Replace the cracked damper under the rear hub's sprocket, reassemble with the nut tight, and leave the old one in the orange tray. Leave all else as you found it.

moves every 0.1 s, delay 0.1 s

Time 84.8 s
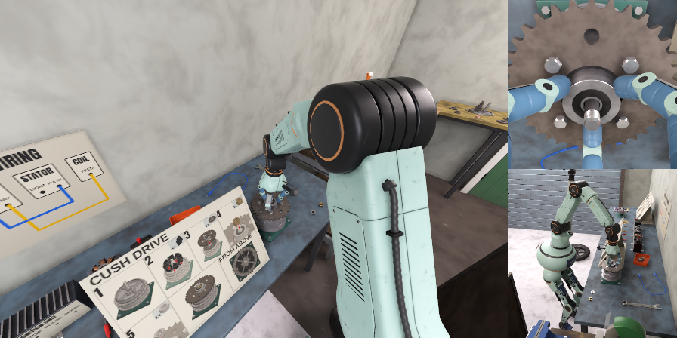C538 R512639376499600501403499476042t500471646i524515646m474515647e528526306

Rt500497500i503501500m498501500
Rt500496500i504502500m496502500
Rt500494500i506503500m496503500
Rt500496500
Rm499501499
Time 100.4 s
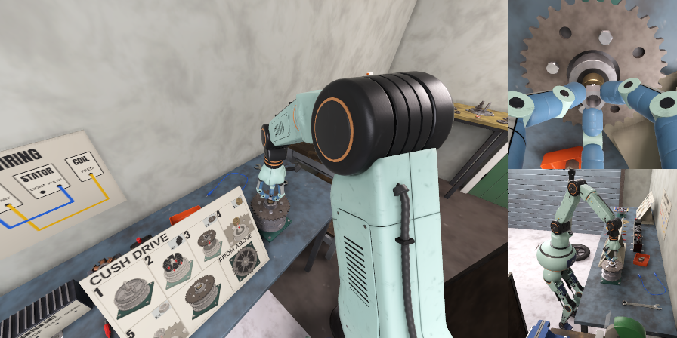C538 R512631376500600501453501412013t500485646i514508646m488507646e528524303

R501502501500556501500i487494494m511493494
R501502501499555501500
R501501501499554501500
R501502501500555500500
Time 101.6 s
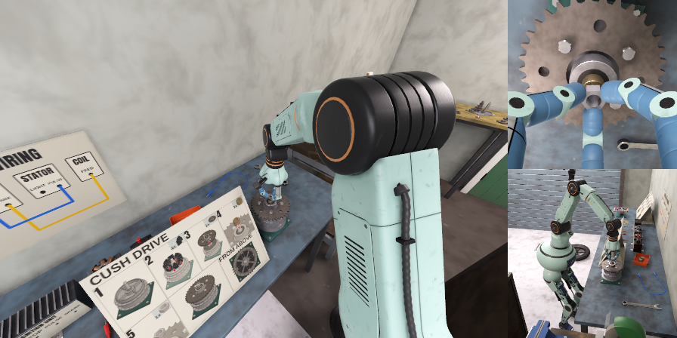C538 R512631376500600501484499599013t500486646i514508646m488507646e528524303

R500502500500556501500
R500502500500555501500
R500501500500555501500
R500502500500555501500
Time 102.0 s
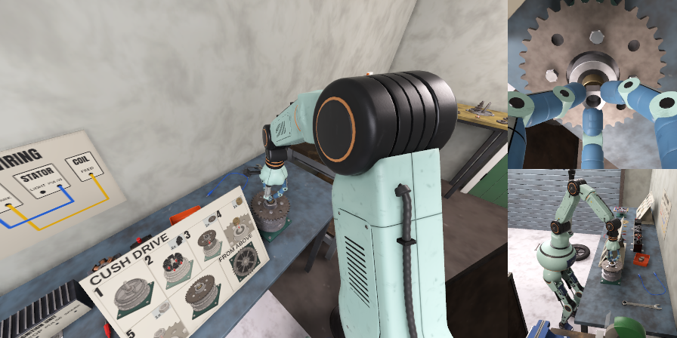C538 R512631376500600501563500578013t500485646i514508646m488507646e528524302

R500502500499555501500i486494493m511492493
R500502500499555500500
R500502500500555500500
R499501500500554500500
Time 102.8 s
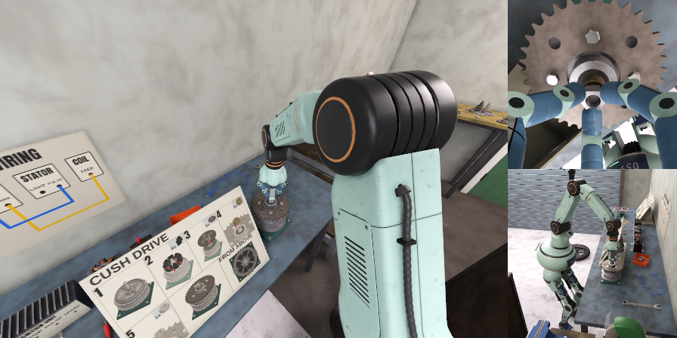C538 R512631376500600501571501430013t500485646i514508646m488507645e528524302

R500501500499531500500
R500502500500511500500
hold
hold
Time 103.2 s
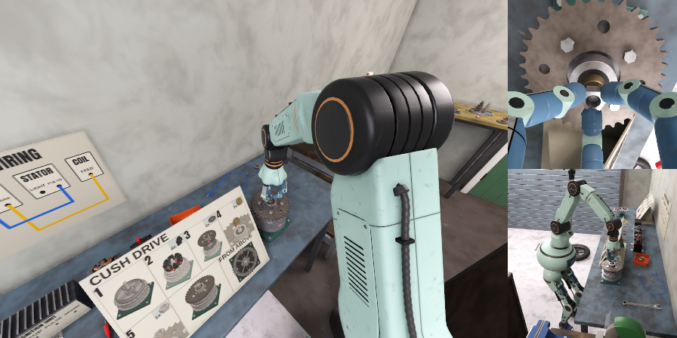C538 R512632376500600501540501408013t500485646i514508646m488507646e528524302

Rt500505498i493497497m506496497
Rt500501500i499500500m501500500
Rt500498500i502501500m498501500
Rt500496500i503502500m497502500
Ri503502500
Ri502501500m498501500
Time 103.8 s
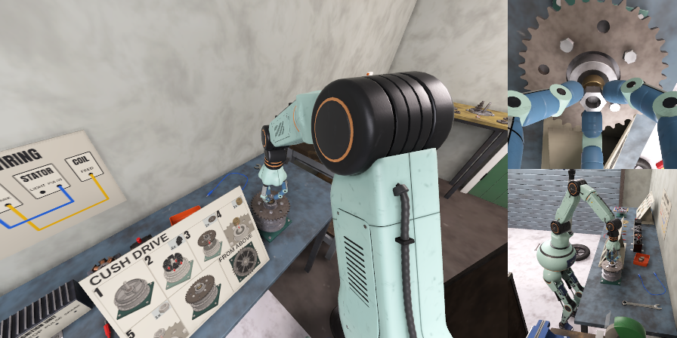C538 R512632376500600500540500408019t500482646i516510646m485508646e528524302

Rt500498500m497502500
Rt500498500
R500500500500487500500i501500500
R500500500500464500500m499501501
R501500501500448500500
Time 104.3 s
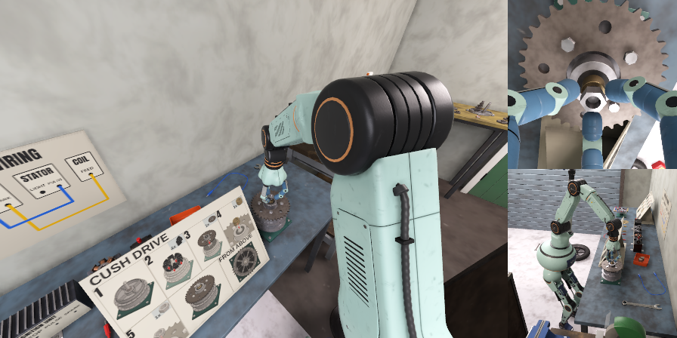C538 R512632376500600500554500416025t500479646i518511646m482510646e528524303

R501501501500443499500
R501501500500444499500
R500501500500443500500
R500500500500443500500
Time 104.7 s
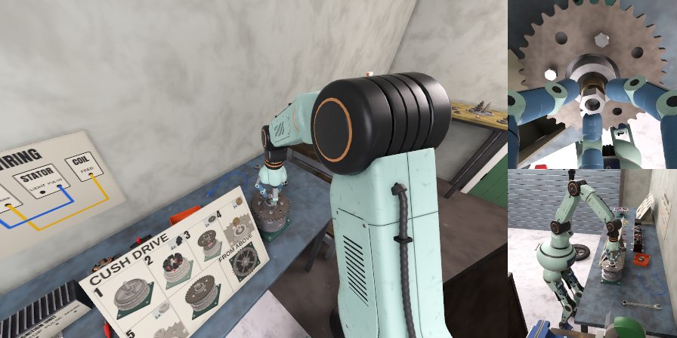C538 R512632376500600500599500486026t500479646i518511646m482511647e528524303

R501500500501444500500
R500500500501444500500
R500500500500443499500
R500500500500443499500
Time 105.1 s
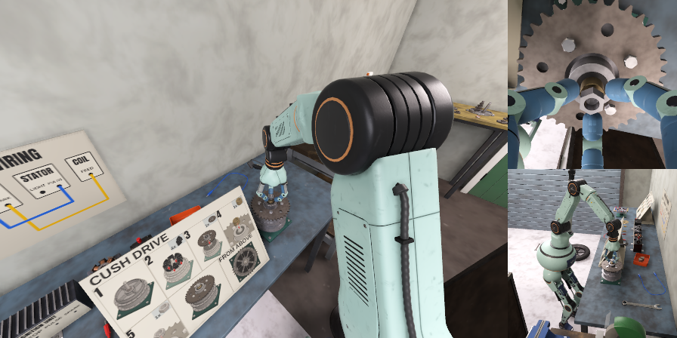C538 R512632376500600501575500567026t500479646i518511646m482511647e528524303

R500500500500443500500
R500500500500443500500
R500500500500443499500
R500500500500444499500
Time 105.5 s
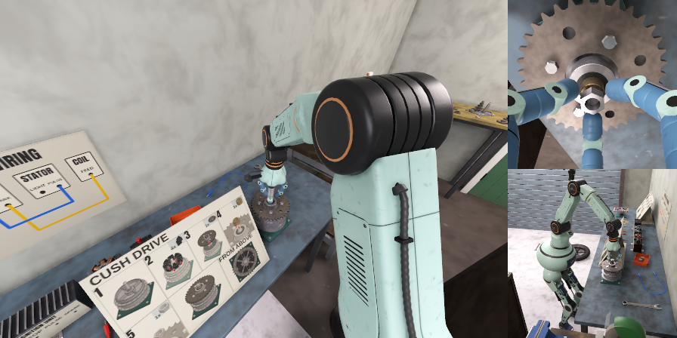C538 R512632376500600500498500600026t500479646i518511646m482511647e528524303

R500500500500442500500
R500500500500443500500
R500500500501443499500
R500500500501443499500
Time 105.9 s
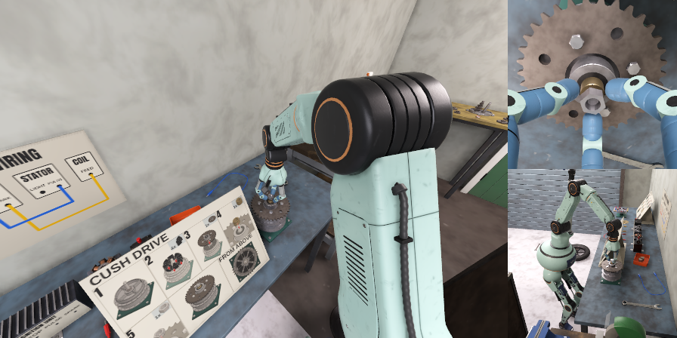C538 R512632376500600500422500562026t500479646i518511646m482511647e528524303

R500500500500443499500
R500500500500443499500
R500500500500443500500
R500500500500443500500t500504500i497498500m504497500
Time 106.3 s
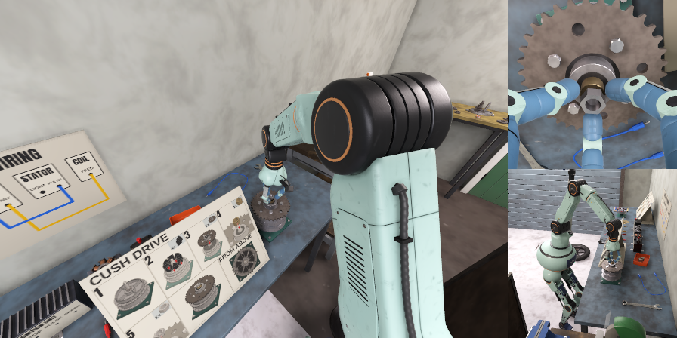C538 R512632376500600500402500479026t500479646i518511646m482511647e528524303

R500500500500443499500
R500500500500457499500t500504501i497498501m505497500
R500500500500480500500t500504500i496498500m505497499
Rt500505500i496498500m501500500
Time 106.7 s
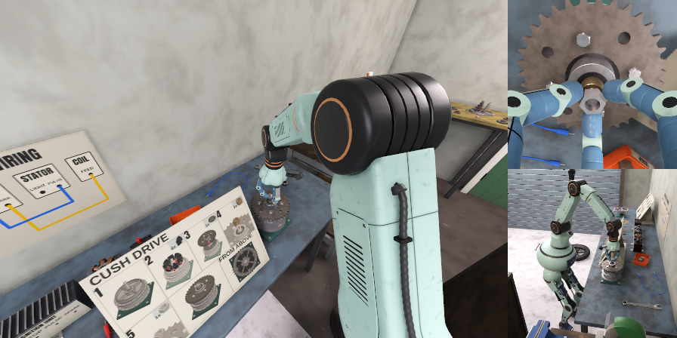C538 R512632376500600500439500420018t500483647i516509647m485508647e528524303

Rt500501500i495497500
R500500500500500500500t500503498i496498498m506497497
Rt500508496i491495495m512493494
Rt500509495i490494493m513493493
R500500500500513500500i490494494
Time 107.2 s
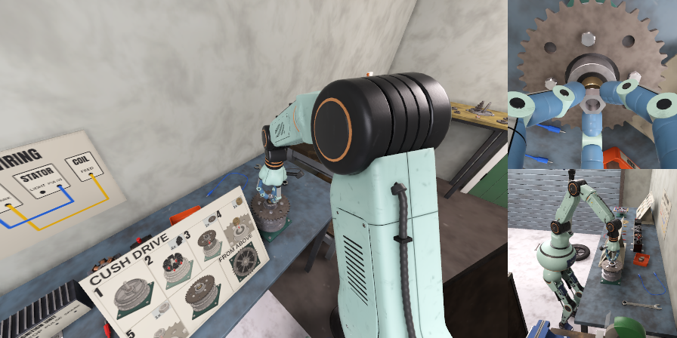C538 R512632376500600500441500420014t500485646i513508647m487507647e528524303

R500500500500536500500t500508496
R500500500500552500500m511493494
R500500500500556500500t500509496i488494494m512492494
R500500500500558501500t500510495i486494492m513491492
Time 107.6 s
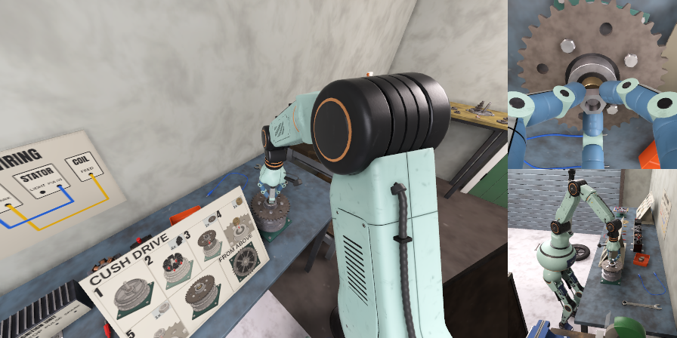C538 R512632376500600500403500475014t500485646i514507646m487508646e528524303

R500500500500558501500t500512494i485493491m515490491
R500500500500558500500
R500500500500556500500t500511495i485493492
R500500500500556501500
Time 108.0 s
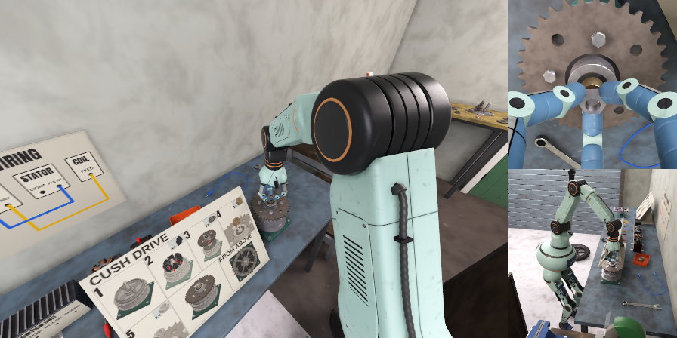C538 R512633376501600500419500559013t500485646i513507646m487507646e528524303

R500500500500558501500
R500500500499557501500
R500500500499556501500
R500500500500557500500
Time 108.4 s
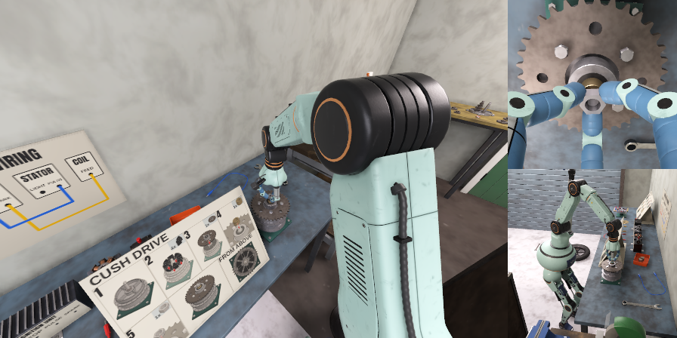C538 R512633376500600500493500600013t500485646i513507646m487507646e528524303

R500500500500558500500
R500500500500557501500
R500500501500556501500
R500500501500556500500
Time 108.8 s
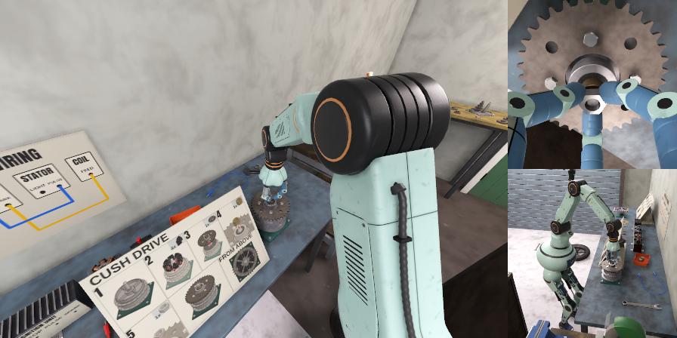C538 R512633376500600500572500569013t500485646i513507646m487507646e528524303

R500500500500557500500
R500500500500557500500
R500500500500556501500
R500500500500556501500
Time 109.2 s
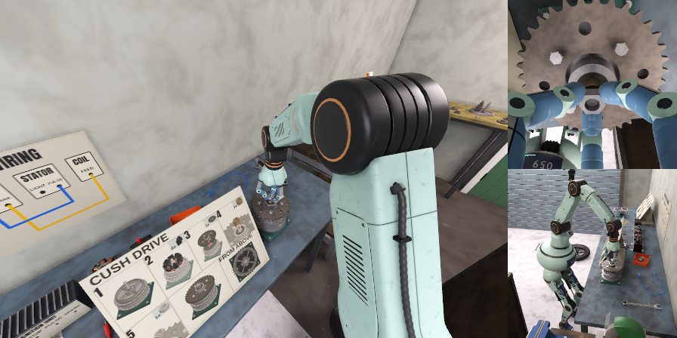C538 R512633376500600500599500490013t500485646i513507646m487507646e528524303

R500500500500558500500
R500500501500557500500t500506497i492497496m507495496
R500500500500556500500t500501500i499500500m501500500
R500500500500543500500t500498500i502501500m498501500
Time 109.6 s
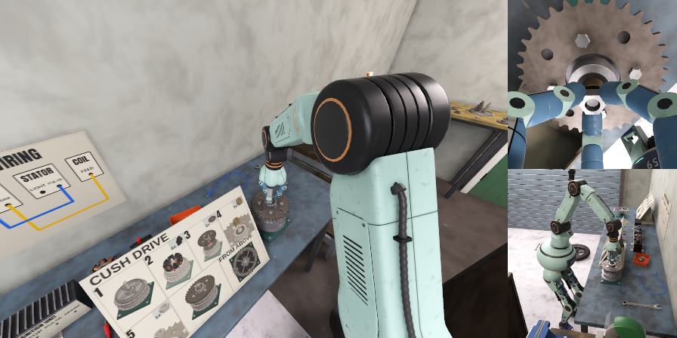C538 R512633376500600500556500417015t500485646i514508646m486508647e528524303

R500500500500521500500t500496500i504502500m497502500
Rt500495500m496502500
hold
Rt500498500
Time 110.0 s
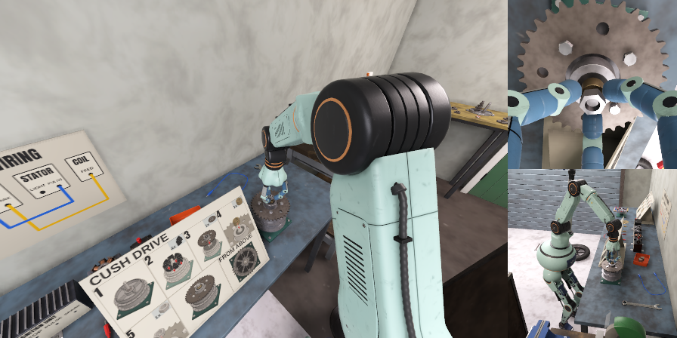C538 R512633376500600500539500408024t500480647i517509646m483510647e528524303

R500500500500488500500i501501500
R501500500500466500500
R501500500500451500500
R500500500500446499500
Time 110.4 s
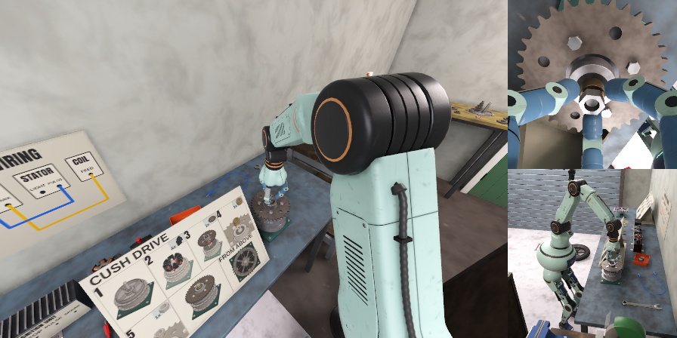C538 R512633376500600500575500434025t500479647i518510646m482510647e528524303

R500500500500446499500t500499500m499500500
R500500500500446500500
R500500500500446500500
R500500500500446500500
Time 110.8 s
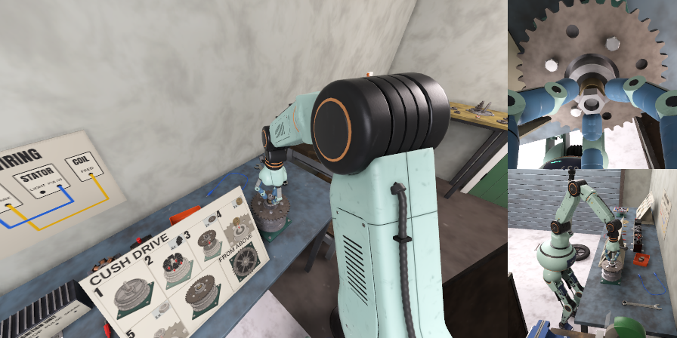C538 R512633376500600500599500510026t500478647i518510646m481510647e528524303

R500500500500447500500
R500500500500446500500
R500500500500446500500
R500500500500446500500
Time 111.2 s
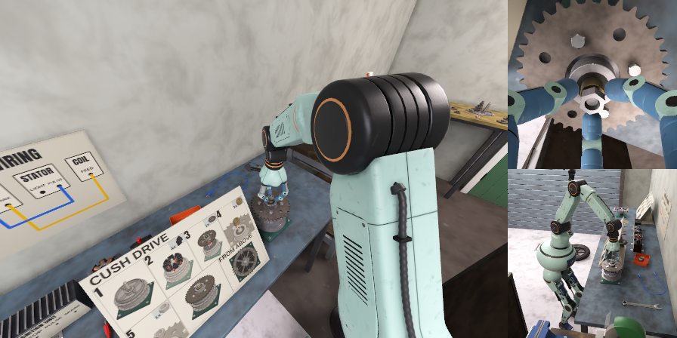C538 R512633376500600500560500580026t500478647i518510646m481510647e528524303

R500500500500446500500
R500500500501447500500
R500500501501447500500
R500500500500446499500
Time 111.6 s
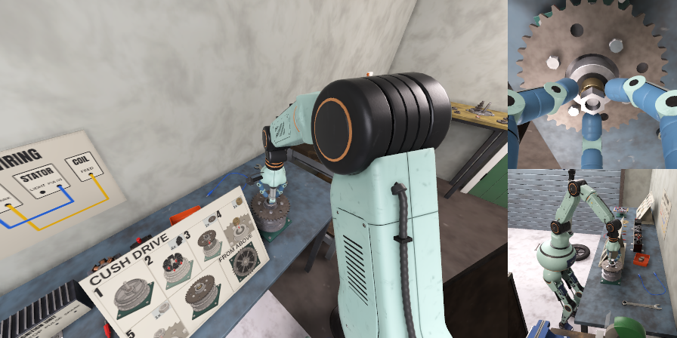C538 R512633376500600500483500599026t500478647i518510646m481510647e528524303

R500500500500446499500
R500500500500446500500
R500500500500446500500
R500500500500447499500
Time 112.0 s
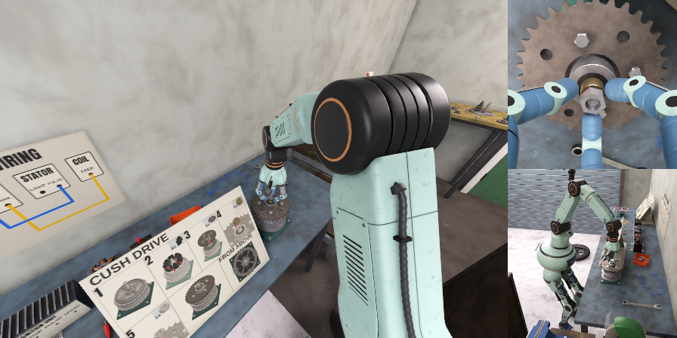C538 R512633376500600500422500563026t500478647i518510646m481510647e528524303

R500500500500446499500
R500500500500447500500
R500500500500445500500
R500500500501446500500
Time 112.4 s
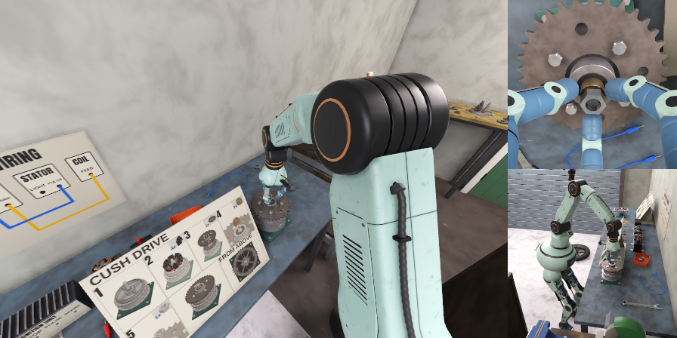C538 R512633376500600499403500475026t500478647i518510646m481510647e528525303

R500500500501447500500t500505500i496498500m505497500
R500500500500447500500
R500500500500459499500t500505500i496498500m505497499
R500500500500481500500t500505500i496498500m506497499
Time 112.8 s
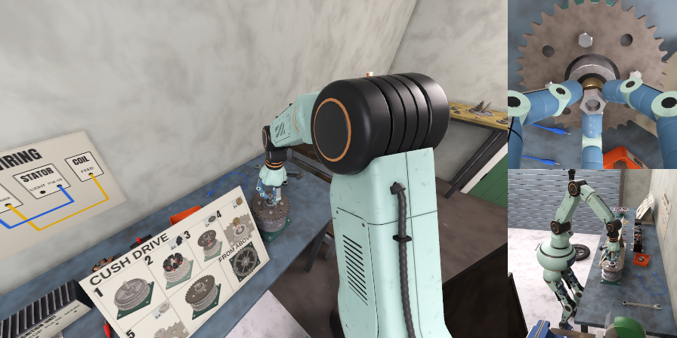C538 R512633376500600500446500416018t500483647i515509646m485508647e528524303

R500500500500496500500t500505500i496498500m501500499
Rt500502499i498499499m503499499
Rt500505497i492495495m510495495
R500500500500512500500t500508495i489493493m513493493
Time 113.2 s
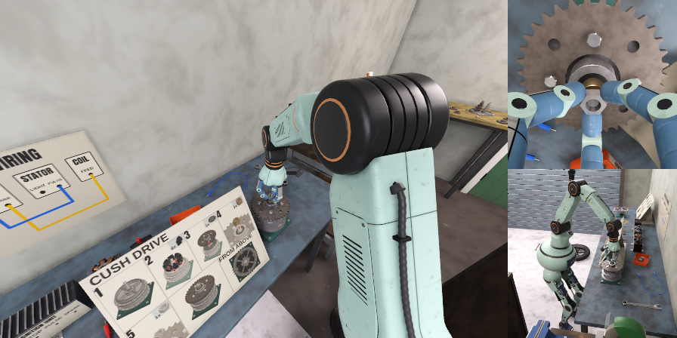C538 R512633376500600500450500414015t500485647i513508647m486508647e528525303

R500500500500534500500i490494494
R500500500500549500500
R500499500500553500500i489494494
R500499500500554501500t500509496i487494493m513492493
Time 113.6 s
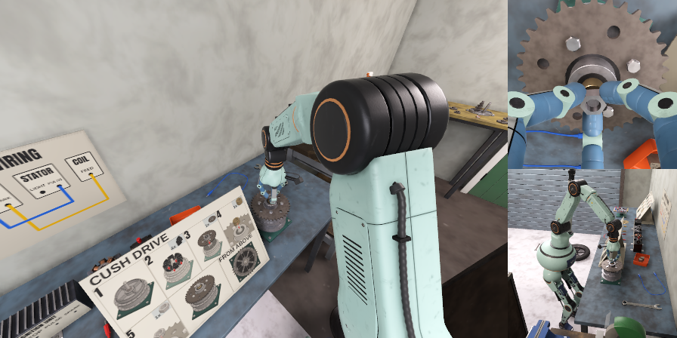C538 R512633376500600500408500461014t500485646i514507646m487508646e528525303

R500499500500554501500t500510495i486493492m514491492
R500499500500553500500t500511495i485493492
R500499500500554500500
R500499500500554500500
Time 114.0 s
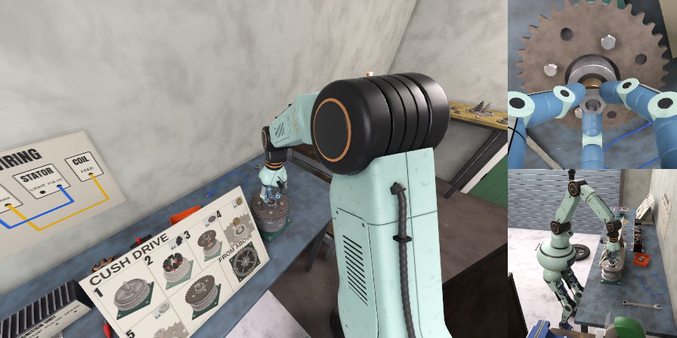C538 R512633376500600500409500542014t500485646i514507646m487507646e528524303

R500499500500554501500
R500499500500554501500
R500499500499553500500
R500500501499554500500
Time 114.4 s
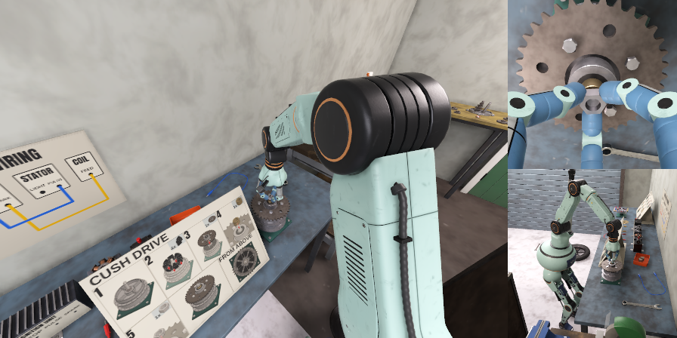C538 R512633376500600500459500591013t500485646i513507646m487507646e528524303

R500500501500554501500
R500499500501554501500
R500499500500554500500
R500499500500554500500
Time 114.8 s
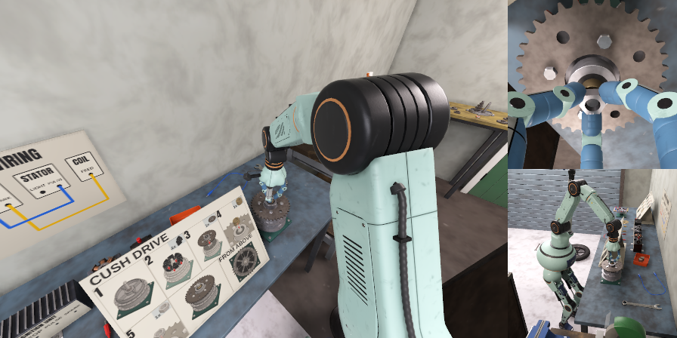C538 R512633376500600500549500587013t500485646i513507646m487507646e528525303

R500499501500554500500
R501499500500553500500
R501500500500554501500
R500500500500554501500
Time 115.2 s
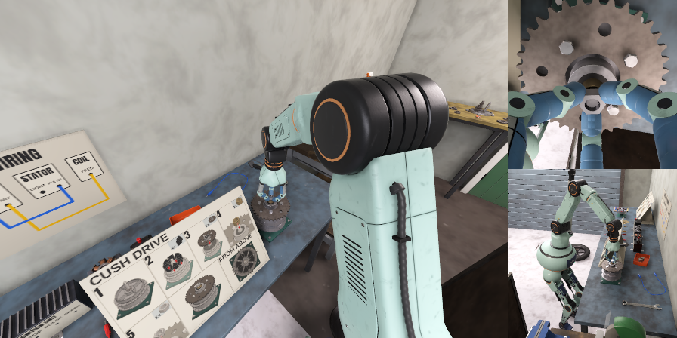C538 R512633376500600500597500523013t500485646i513507646m487507646e528524303

R500499500500553500500
R500499500500553500500
R501499500500553500500
R501499500500554500500t500506497i492497496m507495496
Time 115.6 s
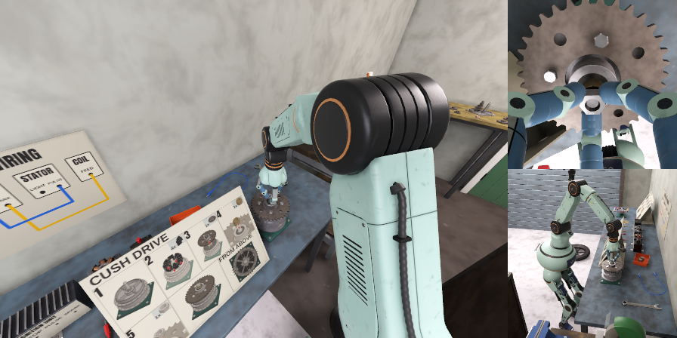C538 R512633376500600500583500445013t500485646i513507646m487507646e528524303

R500500500500553500500t500501500i500500501m501500500
R500500500500542500500t500498500i502501500m498501500
R500500500500520500500t500496500i504502500m497502500
R500500500t500496499m497502499
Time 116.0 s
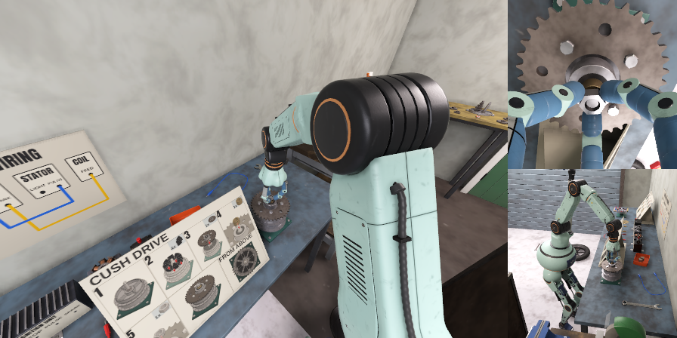C538 R512633376500600500539500408019t500483647i515508646m484508647e528524303

Rt500497500
Rt500498500m498501500
R500500500500487500500i501501500
R500500500500465500500t500499500i501501500m499501500
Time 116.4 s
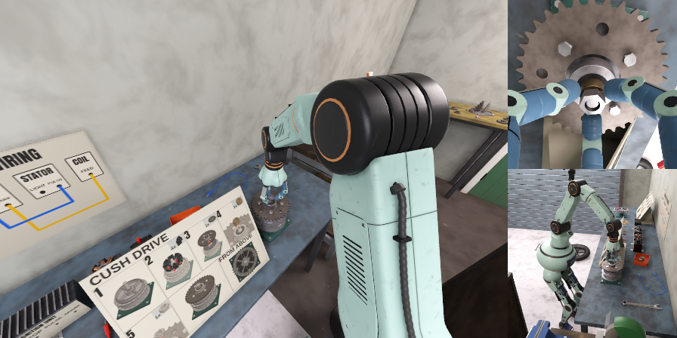C538 R512633376500600500546500411024t500480646i517510646m482510646e528524303

R501500500500451500500m499501500
R501500500500447500500t500499500
R500500500500447500500
R499500500500446500500
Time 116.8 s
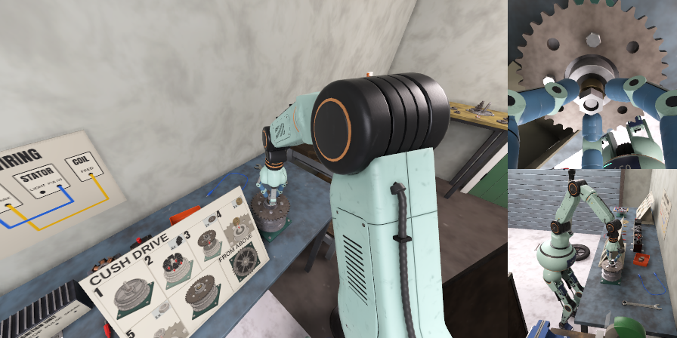C538 R512633376500600500595500470026t500479646i518510646m481511646e528524303

R500500500500447500500
R500500500500446500500
R500500500500446500500
R500500500501445500500
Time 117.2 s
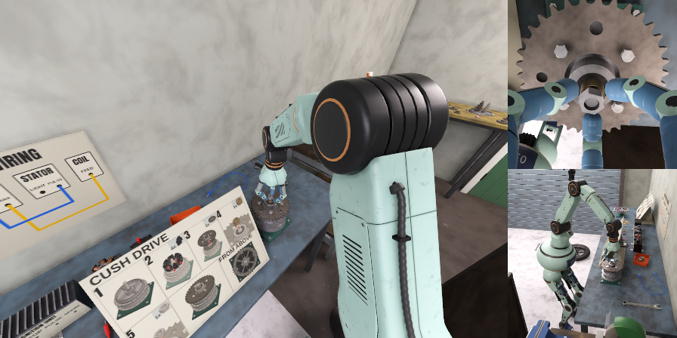C538 R512633376500600499587501550026t500479646i518510646m481511646e528525304

R500500500501446500500
R500500500500446500500
R500500500500446499500
R500500500500447500500
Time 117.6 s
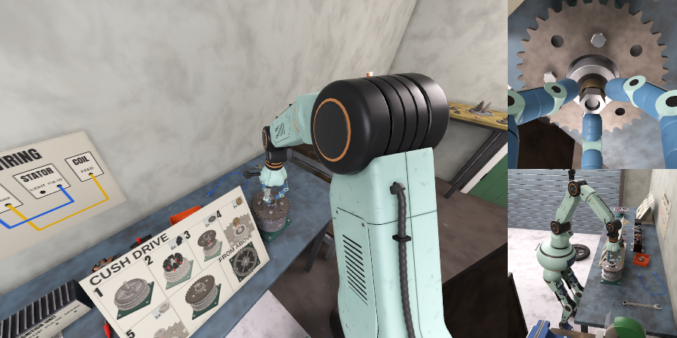C538 R512633376500600500523500597026t500479646i518510646m481511646e528525303

R500500500500446500500
R500500500501446500500
R500500500501447500500
R500500500500447499500
